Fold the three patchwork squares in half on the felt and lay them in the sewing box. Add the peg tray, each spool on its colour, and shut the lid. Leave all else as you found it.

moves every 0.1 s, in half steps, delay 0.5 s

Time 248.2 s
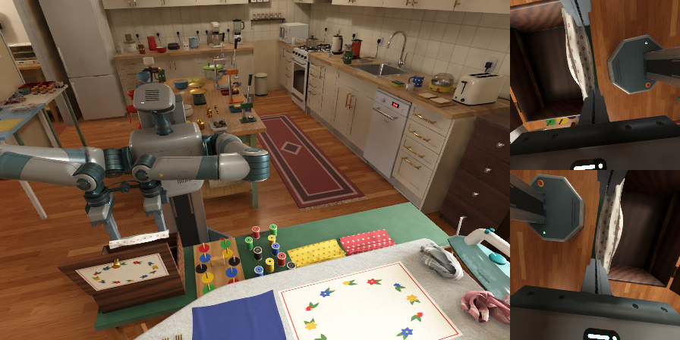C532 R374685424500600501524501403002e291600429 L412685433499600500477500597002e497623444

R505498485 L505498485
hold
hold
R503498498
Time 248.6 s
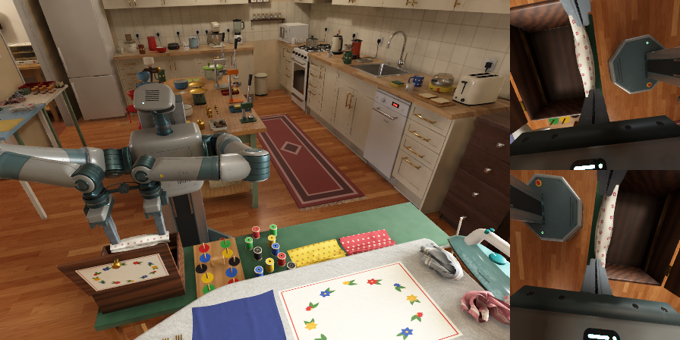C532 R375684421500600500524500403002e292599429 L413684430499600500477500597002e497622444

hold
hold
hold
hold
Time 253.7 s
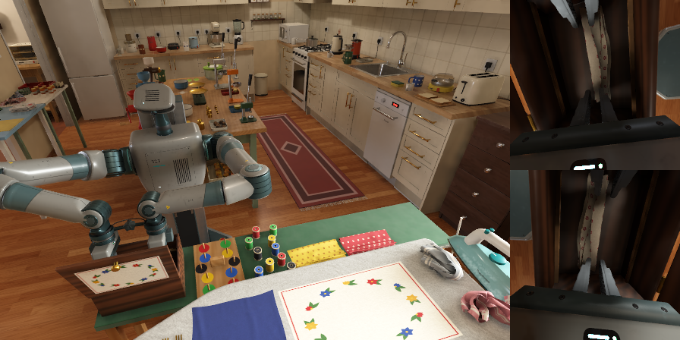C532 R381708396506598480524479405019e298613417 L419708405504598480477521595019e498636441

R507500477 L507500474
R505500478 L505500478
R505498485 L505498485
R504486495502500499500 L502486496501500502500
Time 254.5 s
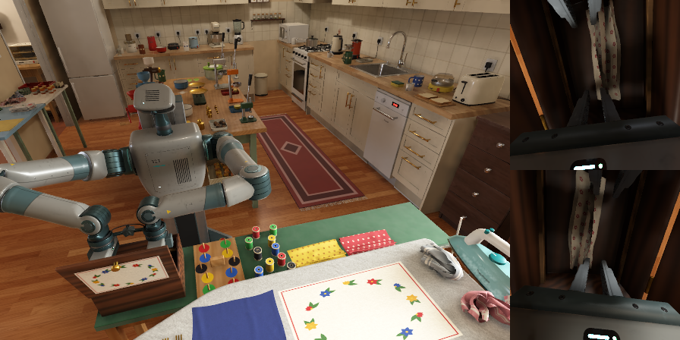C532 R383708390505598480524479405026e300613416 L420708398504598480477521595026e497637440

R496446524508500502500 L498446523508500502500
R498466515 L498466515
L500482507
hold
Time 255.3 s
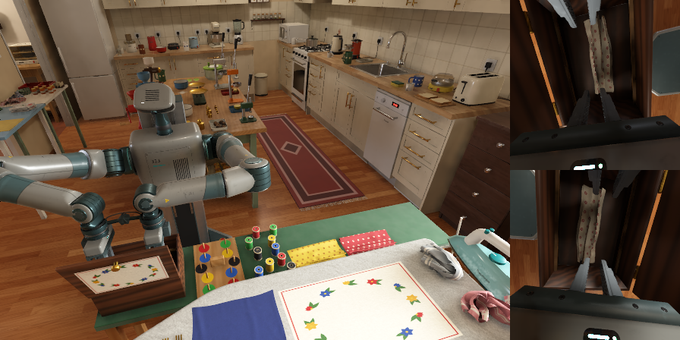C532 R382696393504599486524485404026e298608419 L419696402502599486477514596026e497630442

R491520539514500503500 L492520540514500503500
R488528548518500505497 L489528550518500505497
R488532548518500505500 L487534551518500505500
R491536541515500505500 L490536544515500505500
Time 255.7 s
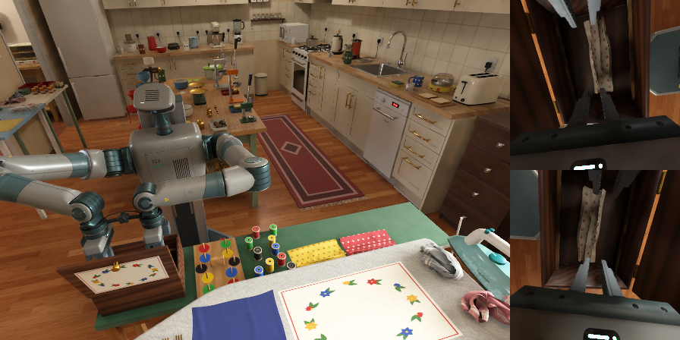C532 R382695393504599486524486404026e298608419 L419695402502599486477514596026e497630442

R494536528511500502500e505516490 L493538530
R496538517 L496540517506500501500
R500534507 L498540508
R500530504 L500538504
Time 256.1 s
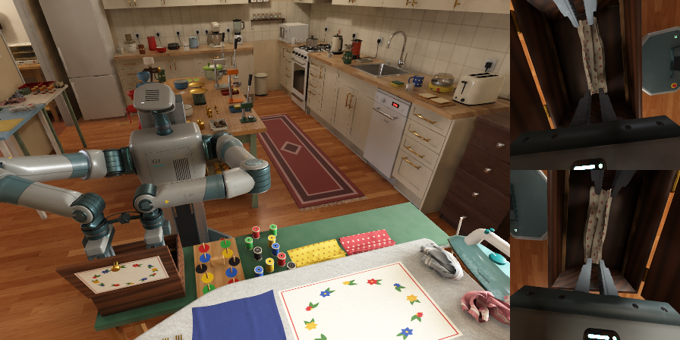C532 R380698398502600493524492403016e298609419 L418698407501600492477508597019e497632441

R501524502 L502532503
R501518502 L502524503
R501512502 L501516502
R501506502 L501510502e500500500
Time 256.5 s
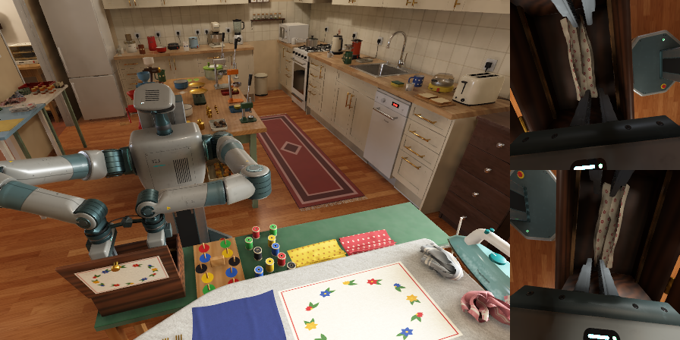C532 R379704403500600500524500403016e298612417 L417705412499600499477501597019e498637441

Le497498499
hold
hold
hold
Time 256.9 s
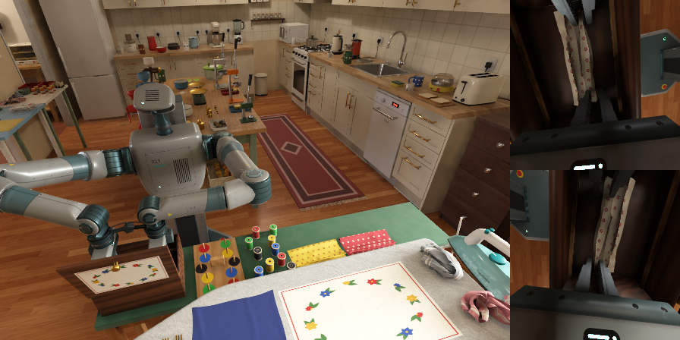C532 R379709403500600500524500403016e299614416 L417710413499600500477500597019e498641440

hold
L501504502
R501498502500500500496 L499502503500500500495
R502498503 L500502504
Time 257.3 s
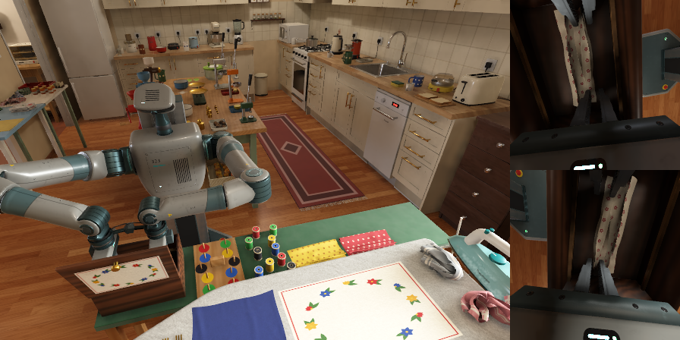C532 R379710403500600500524500403016e299615416 L417711413499600499477501597019e498640440

R500498504500500500496 L500502507500500500492
R500498507 L499502513
R499498510498500501495 L500502514501500502495
R499498510 L499502513
L499502513
R500498507500500500500
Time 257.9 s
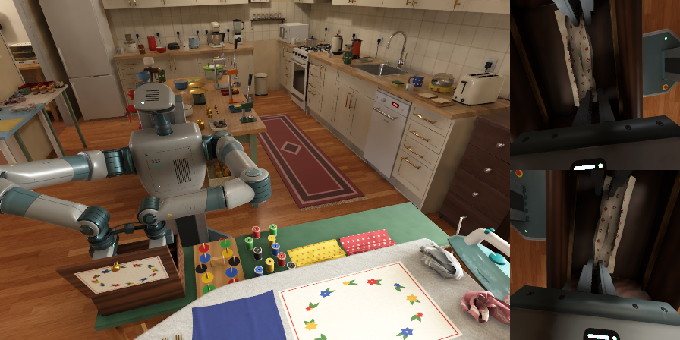C532 R379710403500600500524500403012e299615416 L417711413499600499476501597014e497640440

hold
hold
hold
R501490502 L501494502
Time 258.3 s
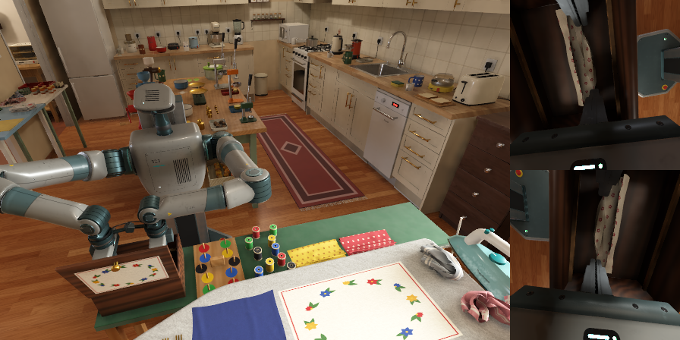C532 R379710404500600500524500403002e299614416 L416711414499600499476501597000e498640440

R502482499 L503484501
R503466498 L503468498
R502452496 L504450495
R502442496e499472513 L505440492
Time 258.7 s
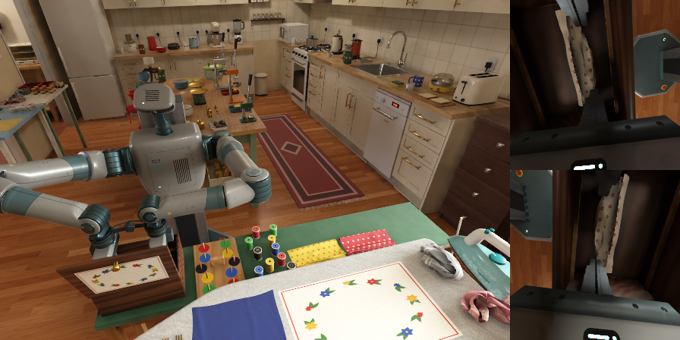C532 R378710405500600500524500403002e299614416 L416711415499600499476500597000e498640440

R503436493e500470514 L504434491
R504432491e501470513 L506430487
R506430487e503472512 L508428486
R506424484e506472513 L507422481
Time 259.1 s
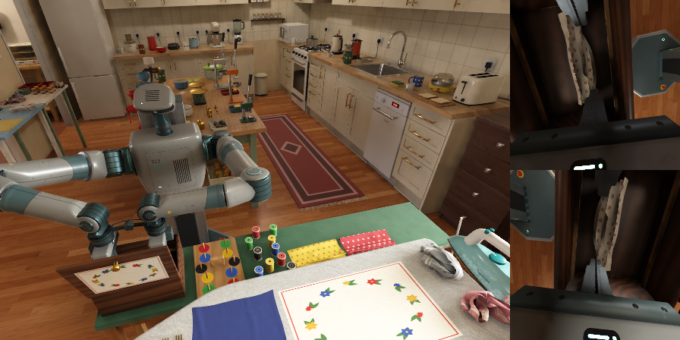C532 R379707404500600500524500403002e298614416 L416708414499600500477500597000e498639440

R507420481e508472512 L509420480
R506414484e507468515 L507414481
R504410488 L506410487
R503402493 L505402492
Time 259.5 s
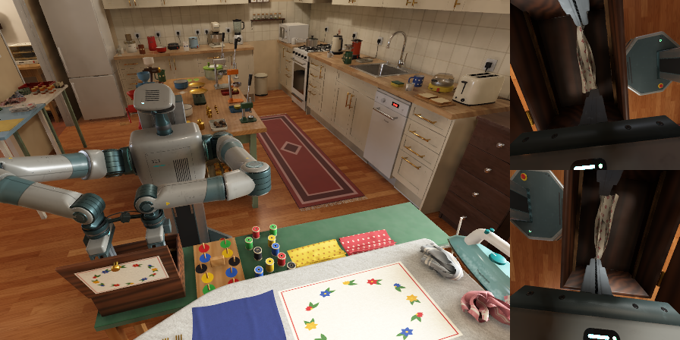C532 R379697403501600500524500403002e298609419 L417698413499600500477500597000e498634441

R502394499 L503394498
R503382501e511456524 L503384501
R501376502e512454526 L502376503e477428519
R501376502e514454526 L503378505e476412529
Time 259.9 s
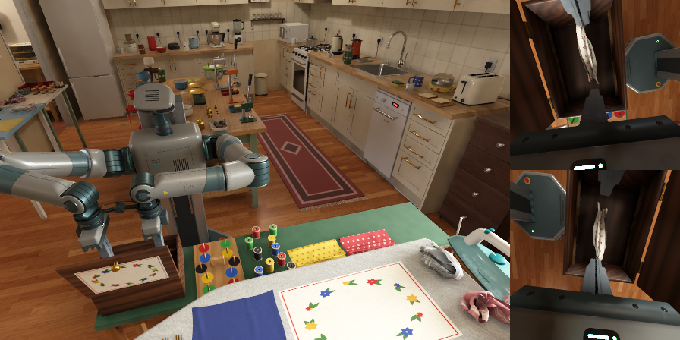C532 R380684399500600500524500403002e298604422 L418685409499600500477500597000e497627443

R500384504e517460523 L502384506e474412530
R500406504e515468516 L502408503e477432527
R500432504e514476510 L501430502
R501460502 L501460502
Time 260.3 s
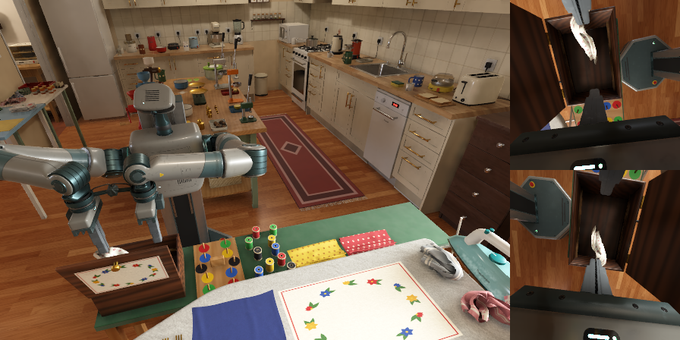C532 R380667399501600500524500403002e299598425 L418667408499600500476500597000e495618444

hold
hold
L502496503
hold
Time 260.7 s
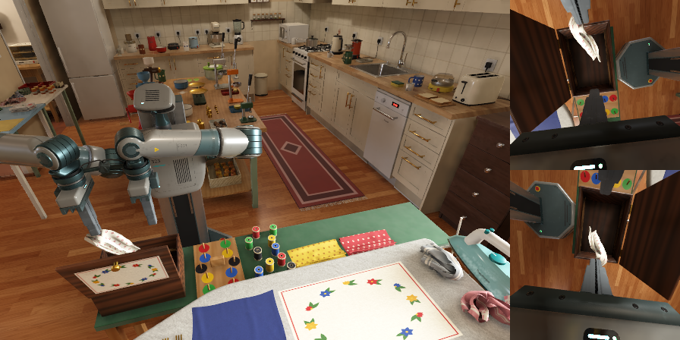C532 R380649399501600500524500403002e300591430 L418650408499600500477500597000e491604449

hold
hold
hold
hold
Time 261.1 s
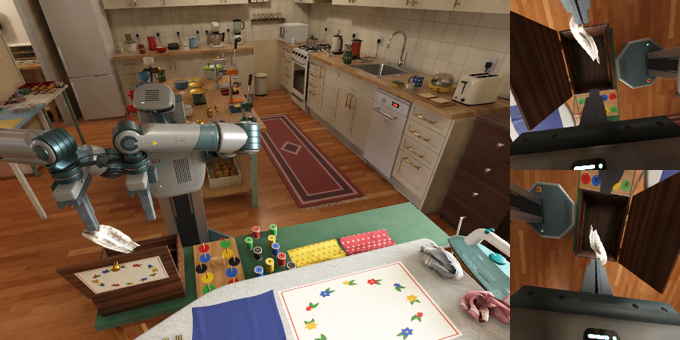C532 R380646399500600500524500403002e301589430 L418646408499600500477500597000e490601451

hold
hold
hold
hold
R503486505 L506496506500500500510
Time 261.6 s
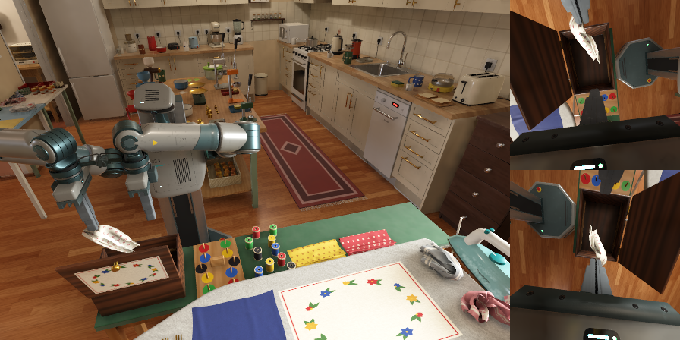C532 R380646399500600500524500403002e301589430 L419646408499600500477500597000e490601451

R506472506 L514492508500500500514e508490509
R511454510 L526488514e520486516
R516442511 L537484517500500500506
R520444513 L546486520
R524452511 L551488520500500500503
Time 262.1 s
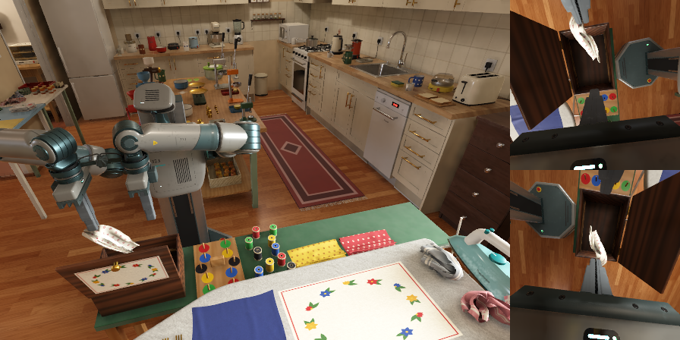C532 R380646399500600500524500403002e301589430 L419646408499600500477500597000e490601451

R526470512 L555492520
R534484512 L561498521e552504522
R546496516 L571502522e559490536
R557500518 L580506525500500500504e567488545
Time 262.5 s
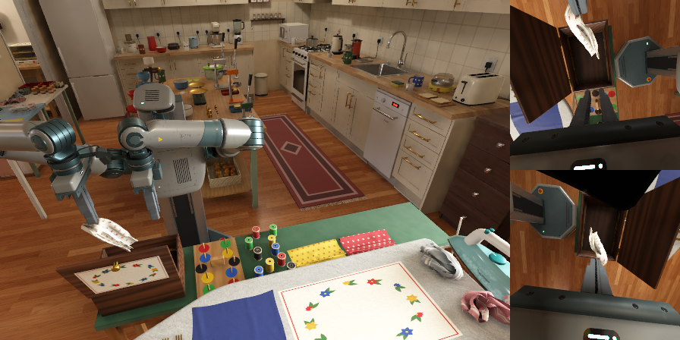C532 R381639400500600500524500403002e303587432 L422645410499600500477500597020e493599453

R568502521e557482492 L591508528e575496547
R577502524e564480493 L600512531
R587504525e573480492 L607514531
R595504527e581482489 L614516534500500500504
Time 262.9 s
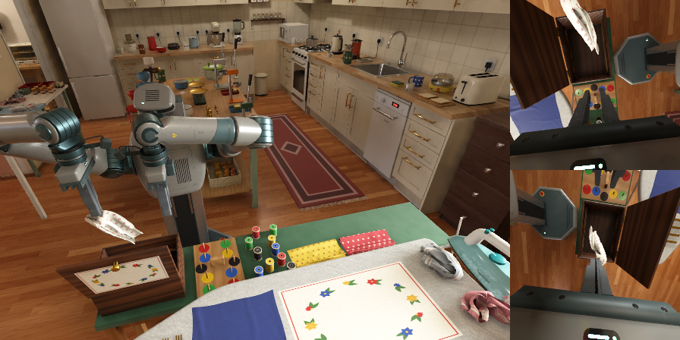C532 R386634401500600500524500403002e307584432 L431644413499600500477500597023e500599456

R602506530e589484491 L620516535
R607506531e594486492 L623518538
R613506532e600490493 L629520539
R616506533e607492496 L632522540501500497504
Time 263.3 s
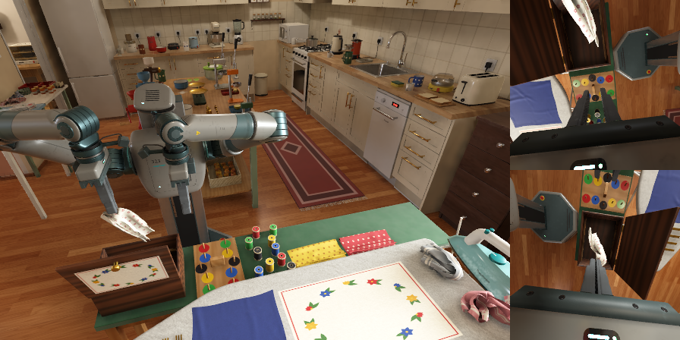C532 R397635404500600500524500403002e315581431 L446645417499600499477500597027e512598464

R617508532e610494499 L632522540e580524584
R619508534e613498502 L632522540e573522589
R619508534e614502504 L629520539e568526589
R617508535e614506508 L629522539500500500500e564540582
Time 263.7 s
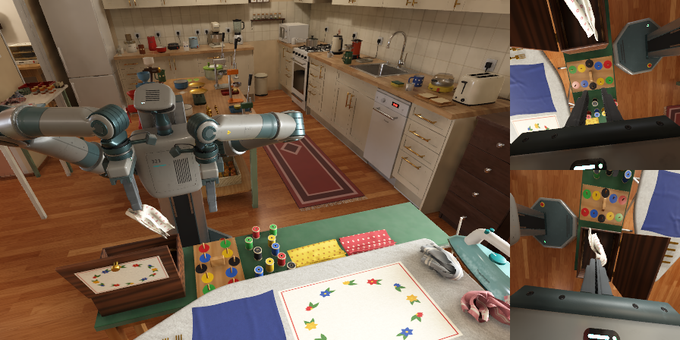C532 R413636409500600500524500403002e329577430 L465648422498600499477500597031e528603474

R616508533e613508511 L625520537e558544577
R612508531e611512515 L622522536500500500503e552546571
R606508530 L616520533e545542566
R601508528 L610520532
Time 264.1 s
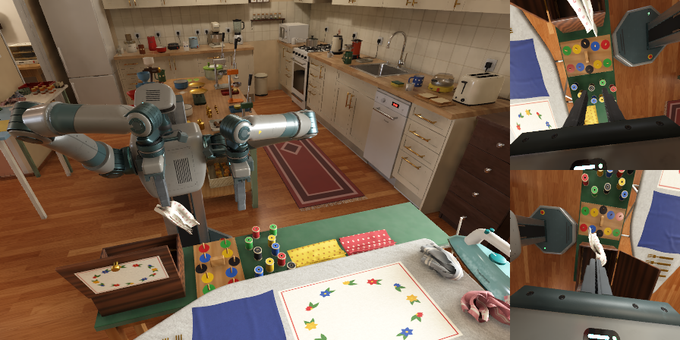C532 R433637414500600500524500403002e347575431 L487652429499600499477500597035e541608487

R595506527 L603518532
R588506527 L595516530
R582504524 L585514526
R571504522 L576512523501498497503
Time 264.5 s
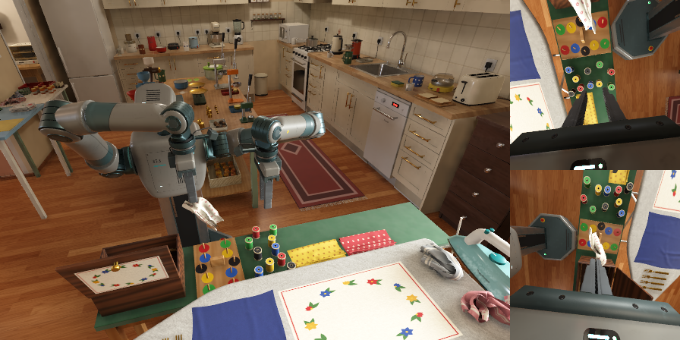C532 R452639419500600500524500403002e365576433 L508656434498600499477500597038e552614501

R558504517 L564510519
R547504515499500498500 L551508517
R535502511 L536506512e507508522
R524500508 L524504508
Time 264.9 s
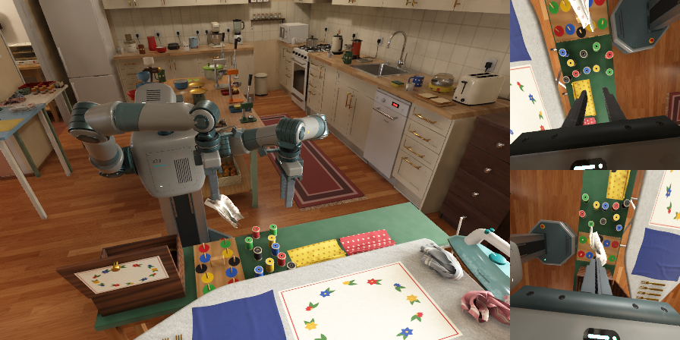C532 R468640424500600500524500403002e382579436 L525660439498600499477500597038e558621512

hold
L505498504
hold
hold
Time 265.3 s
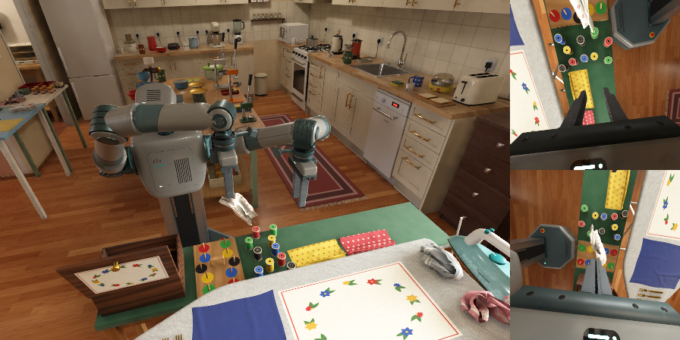C532 R478641426500600500524500403002e393583440 L536662442499600499476500597041e561625517

hold
hold
hold
L494496502
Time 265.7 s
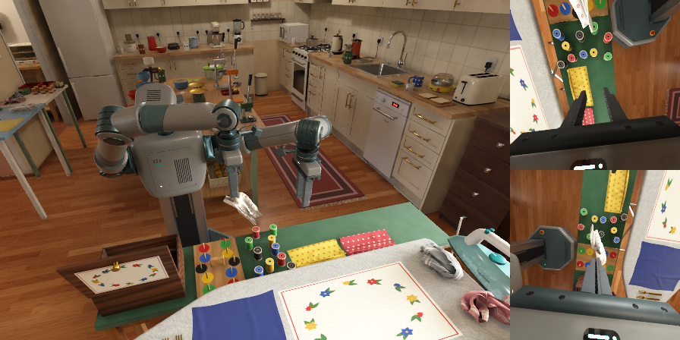C532 R481641427500600500524500403002e396584441 L539662443499600499476500597041e561625519

R494498502 L493496500
R491498501 L492496498
hold
L496498500
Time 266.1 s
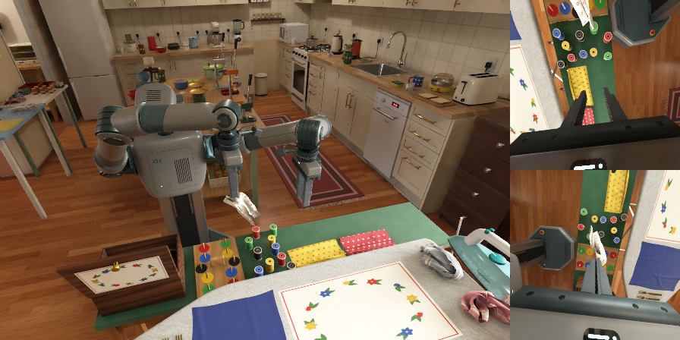C532 R481641427500600500524500403002e396584441 L539662443499600499476500597041e561625520

hold
hold
hold
B500503500
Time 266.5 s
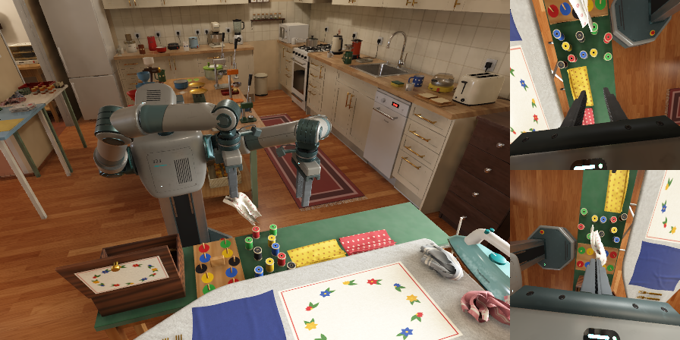C532 R480641427500600500524500403002e396584441 L538662443499600499476500597041e561625519

B500508500
B500514500
R502500503 B500520500
B500526500
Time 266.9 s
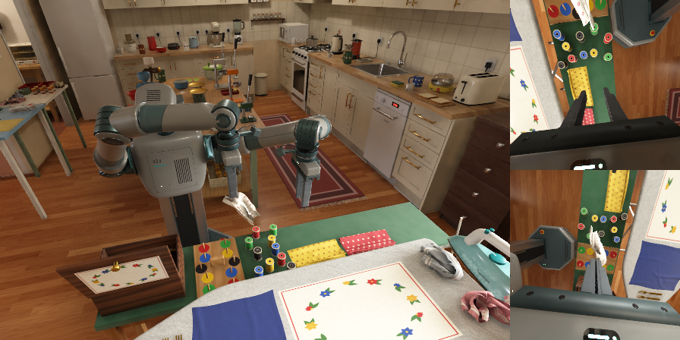C532 R480641427500600500524500403002e395584441 L538662443499600499476500597041e561625519

B500531500
B500535500
B500540499
B500545499
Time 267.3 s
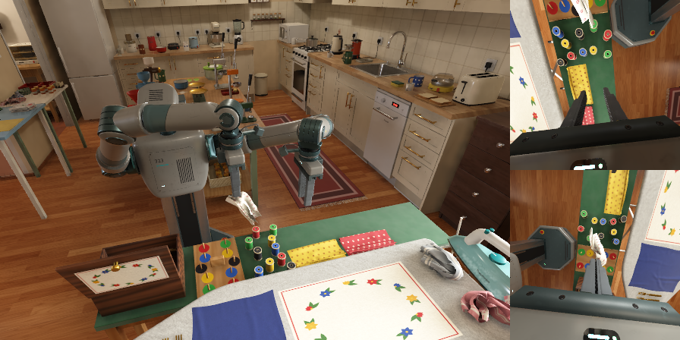C532 R484641428501600500524500403002e398584442 L542662444499600500476500597041e564625520

B500549500
B500553500
B500556500
B500560500
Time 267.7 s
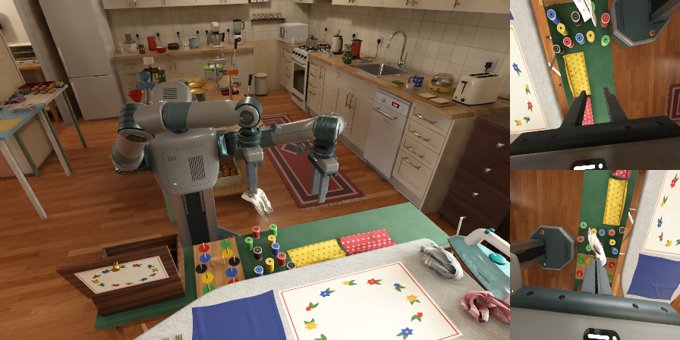C532 R497641432500600500524500403002e411584445 L555662448499600500476500597041e576625524

B500562500
B500565499
B500567499
B500568500
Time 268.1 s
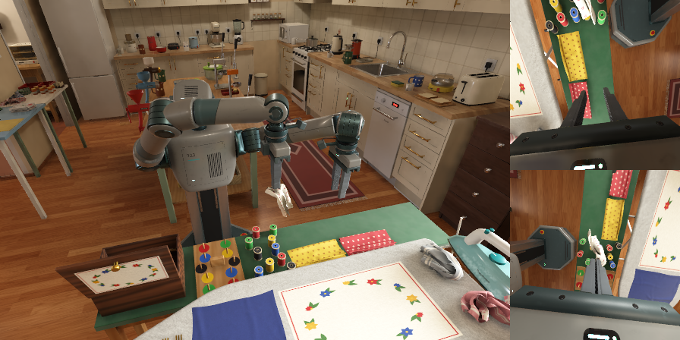C532 R517641438500600500524500403002e430584451 L576662454499600500476500597041e596625530

B500569500
B500569500
B500569499
B500569500
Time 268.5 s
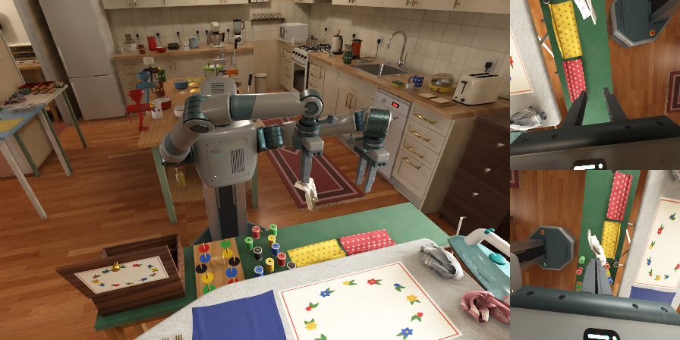C532 R543641446500600500524500403002e455584459 L601662462499600500476500597041e621625537

B500568500
B500567500
B500565499
B500563499
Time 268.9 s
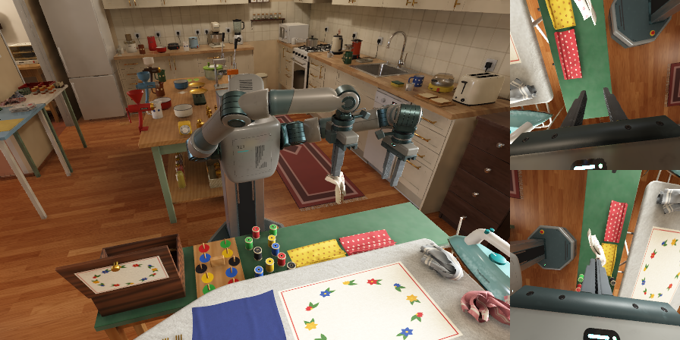C532 R571641454500600500524500403002e483584467 L629662470499600499476500597041e649625545

B500559500
B500556500
B500553500
B500550499
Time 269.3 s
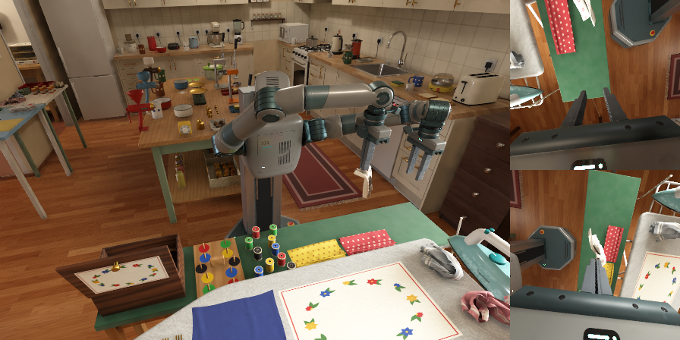C532 R599641463500600500524500403002e511584476 L657662478499600499476500597041e677625553

B500545500
B500540500
B500535500
B500531500
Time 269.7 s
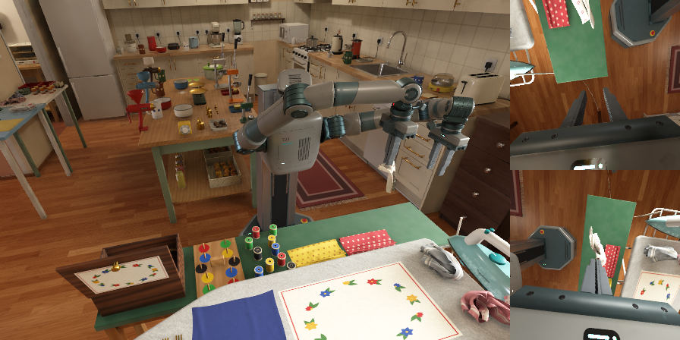C532 R623641470500600500523500403002e535584483 L681662485499600499476500597041e701625560

B500526500
B500520500
B500514500
B500508500
